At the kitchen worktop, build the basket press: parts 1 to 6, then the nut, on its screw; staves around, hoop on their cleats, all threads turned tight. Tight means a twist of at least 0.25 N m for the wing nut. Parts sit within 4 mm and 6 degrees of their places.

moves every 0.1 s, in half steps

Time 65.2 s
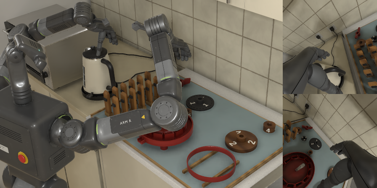C532 R513710627500600500557500582096t515488623i521606624m504606625r487607622l472604602e506707544 L447726700500600500443500418096t515512623i521394624m504394625r487393622l472396602e360706695

R496498499 L496498499
L496500499
Re501496496 Le500498500
R498500499e500492494 Le498492501
Re499486489 Le496486501
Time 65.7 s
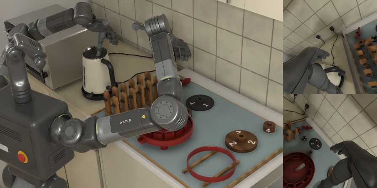C532 R513710627500600500557500582096t515488623i521606624m504606625r487607622l472604602e506706543 L447726700500600500443500418096t515512623i521394624m504394625r487393622l472396602e360706695

Re499484487 Le494486500
R496498501e500480485 L498500499e493482502
Re500478484 Le493480502
Re499474481 Le493478502
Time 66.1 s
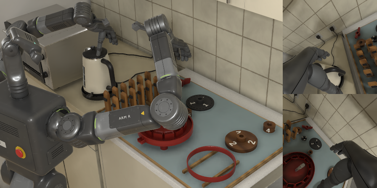C532 R513710627500600500557500582096t515488623i521606624m504606625r487607622l472604602e506702540 L447726700500600500443500418096t515512623i521394624m504394625r487393622l472396602e358702695

Re499474483 Le493478502
Re499474483 Le493478502
R496498499e500476485 L496498501e493480502
R496496499e500476485 Le495480503
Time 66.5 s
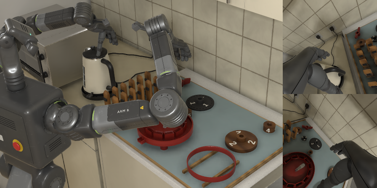C532 R513710627500600500557500582096t515488623i521606624m504606625r487607622l472604602e506697537 L447726700500600500443500418096t515512623i521394624m504394625r487393622l472396602e357698696

Re499478487 L496496499e495480503
R496496499e501480490 Le497482503
Re500484492
hold
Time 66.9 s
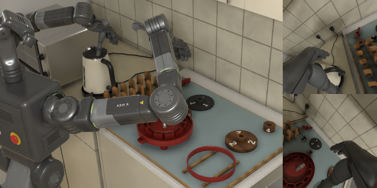C532 R513709627500600500557500582096t515488623i521606624m504606625r487607622l472604602e506693535 L447726700500600500443500418096t515512623i521394624m504394625r487393622l472396602e356694696

L496498501
hold
hold
hold
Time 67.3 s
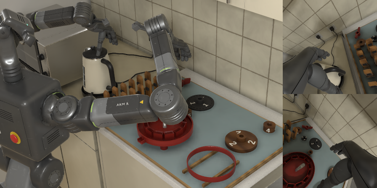C532 R513710627500600500557500582096t515488623i521606624m504606625r487607622l472604602e506693535 L447726700500600500443500418096t515512623i521394624m504394625r487393622l472396602e356694696

hold
B501500502
B510500512
B523499528
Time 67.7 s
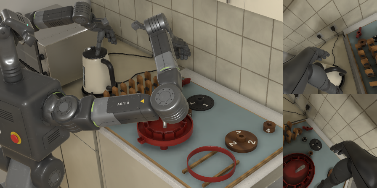C532 R512709630500600501555500583096t515488623i521606624m504606625r487607622l472604602e507693537 L445725702500600500445500417096t515512623i521394624m504394625r487393622l472396602e356694697

B535499542
B539500546
B534500539
B520500523
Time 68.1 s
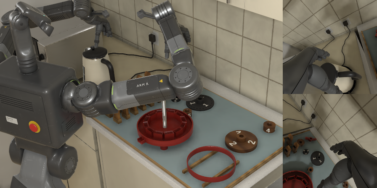C532 R516711661499600499545501589096t515488623i521606624m504606625r487607622l472604602e520693564 L441727724499600499455499411096t515512623i521394624m504394625r487393622l472396602e351694705

hold
hold
hold
hold
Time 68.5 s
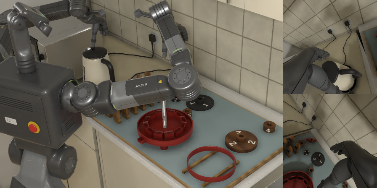C532 R514708656500600501545499589096t515488623i521606624m504606625r487607622l472604602e521693566 L438724720500600501455501411096t515512623i521394624m504394625r487393622l472396602e349693706

hold
hold
hold
hold
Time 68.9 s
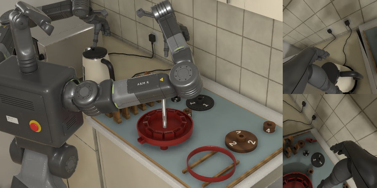C532 R515710660500600499545501589096t515488623i521606624m504606625r487607622l472604602e521693567 L439726723500600499455499411096t515512623i521394624m504394625r487393622l472396602e350694706

hold
hold
hold
R499500504r500498500
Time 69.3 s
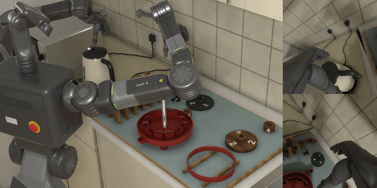C532 R515709659500600500545500589096t515488623i521606624m504606625r487607622l472604602e521693567 L439725722500600500455500411096t515512623i521394624m504394625r487393622l472396602e350694706

Ri501500500m501500500r500475500l501490505 L499502504
Ri502500500m502500500r501445484l504460505 L498500501
Ri502500500r502442458l507438483
Rr502464447l506449456
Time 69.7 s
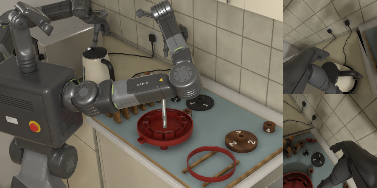C532 R515710659500600500545500589096t515488623i523606624m506606625r489544592l478548597e521693567 L439726723500600500455500411096t515512623i521394624m504394625r487393622l472396602e350694706

Rr501489464l503477457
Rl500499477
Rr501500496l500501494
R499502502500502500500t500503501i500494501m500497500l500501496
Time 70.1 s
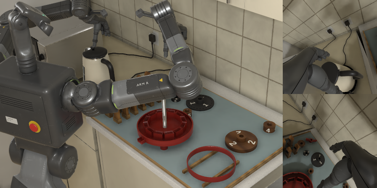C532 R515710659500600500545500589096t515488623i523605624m506606625r490541567l478539563e521693567 L439726723500600500455500411096t515512623i521394624m504394625r487393622l472396602e350694706

R506518508501508502500t500509501i500488501m500491500
R517540515504518507500t500512501i501486501m500488500
R529564523506526510500t500512500i501488500m500488500
R536576527509532511500t500511500i500489500m500488500
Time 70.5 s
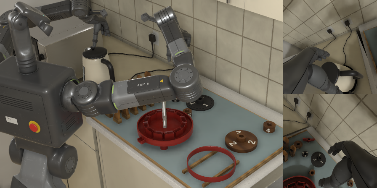C532 R519719663495600503556501583073t515502624i524588626m506592625r490541566l478539560e522695567 L439726722500600500455500411096t515512623i521394624m504394625r487393622l472396602e350694706

R539582530509534511500t500513500i500489500m500488500
R537582531511536511500t500513500i500495500m501488500
R537584531511536511500t500505500i500495500m501495500
R537582531512534510500t500503500m500495500
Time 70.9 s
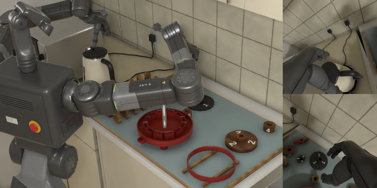C532 R527737670488599512575501567051t515514624i524579626m507580625r490541566l478539560e523700569 L439726723500600500455500411096t515512623i521394624m504394625r487393622l472396602e350694706

R538584529512534508500t500499500i500499500m500499500e503518518
R538582529514536508500t500510499i500495499m500494499r500500498l501500498e503514519
R538582529515536506500t500502500i500499500m500498500r499500500l501500500
R537582531515536506500t500506499i500496499m500496499r499500500l500500499
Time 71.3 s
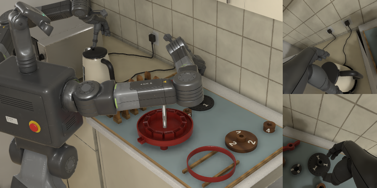C532 R535754677487596524588500547043t515518624i524576625m506576625r490540566l479539559e523704573 L439726722500600500455500411096t515512623i521394624m504394625r487393622l472396602e350694706

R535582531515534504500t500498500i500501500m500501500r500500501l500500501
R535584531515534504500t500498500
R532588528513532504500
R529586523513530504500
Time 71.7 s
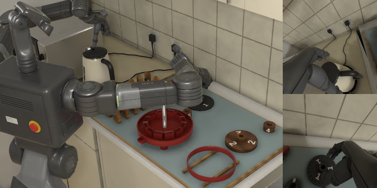C532 R543771683490593536597500526045t515517624i524577625m507577625r490540566l479539560e523710580 L439726723500600500455500411096t515512623i521394624m504394625r487393622l472396602e350694706

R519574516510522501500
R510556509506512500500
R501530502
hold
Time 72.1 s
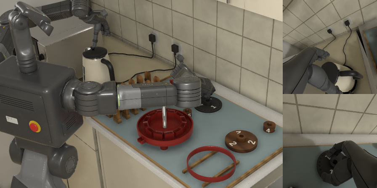C532 R545782685493591540598500518045t515517624i524577625m507577625r490540566l479539560e523715585 L439726723500600500455500411096t515512623i521394624m504394625r487393622l472396602e350694706

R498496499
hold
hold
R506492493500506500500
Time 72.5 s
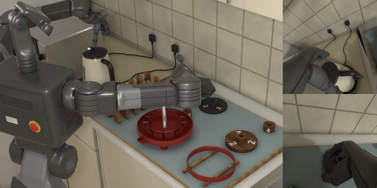C532 R545782685493591540598500518045t515517624i524577625m507577625r490540566l479539560e523715585 L439726723500600500455500411096t515512623i521394624m504394625r487393622l472396602e350694706

R519484484500514500500
R536480477500524500500
R547480472500530500500
R545494471500530500500e500494506
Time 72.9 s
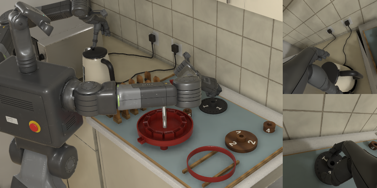C532 R554779681499591541600500501045t515517624i524577625m507577625r490540566l479539560e523714584 L439726722500600500455500411096t515512623i521394624m504394625r487393622l472396602e350694706

R538512475501526498500
R521518485501516498500
hold
hold
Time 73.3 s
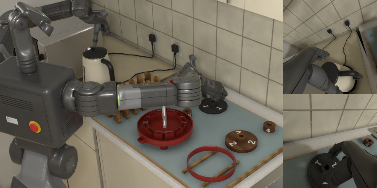C532 R558781678504591541600500492045t515517624i524577625m507577625r490540566l479539560e523715585 L439726723500600500455500411096t515512623i521394624m504394625r487393622l472396602e350694706

R496498499
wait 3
R496494501
hold
hold
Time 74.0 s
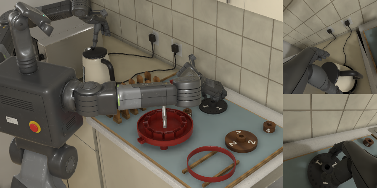C532 R558781679504591541600500492045t515517624i524577625m507577625r490540566l479539560e523715585 L439726723500600500455500411096t515512623i521394624m504394625r487393622l472396602e350694706

R496496499
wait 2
R501512498
R504526499498500501500
R502536499
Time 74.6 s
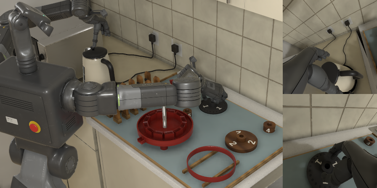C532 R558785678503592540600500492045t515517624i524577625m507577625r490540566l479539560e523716586 L439726722500600500455500411096t515512623i521394624m504394625r487393622l472396602e350694706

R500532500500500500500
R496520499
hold
hold
hold
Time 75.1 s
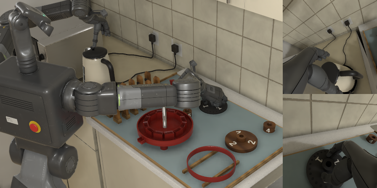C532 R558789678503591540600500492045t515517624i524577625m507577625r490540566l479539560e522717587 L439726722500600500455500411096t515512623i521394624m504394625r487393622l472396602e350694706

hold
Rt500505500i500496500m500496500
hold
Ri500496500m500496500
Rt500504500i500496500m500496500
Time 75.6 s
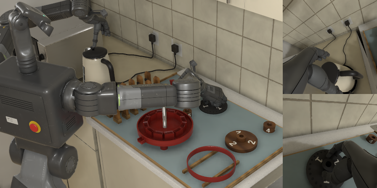C532 R558789678503591540600500492037t515521624i524573625m506573625r490540566l479539560e522717587 L439726723500600500455500411096t515512623i521394624m504394625r487393622l472396602e350694706

Ri500496500m500496500
Rt500503500i500496500m500496500
Rt500499500i500496500m500501500
Rt500503500i500499500m500499500
Rt501512498i499496499m500495499r500500498l500500498
Rt501520495i499492498m499491497r500500497
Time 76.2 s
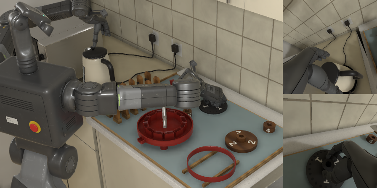C532 R558789678503591540600500492031t515524624i524569625m507570625r490540566l479539560e522717587 L439726722500600500455500411096t515512623i521394624m504394625r487393622l472396602e350694706

R497484497t501515496i499493498m499493497l501500497
R493464494500502500500t501515496i499492498m500491497r500500497
R483436487500506500500t501516496i499491498r500500497l501501497
R467412478500512500500t502518495i499490498m500490497r500500497
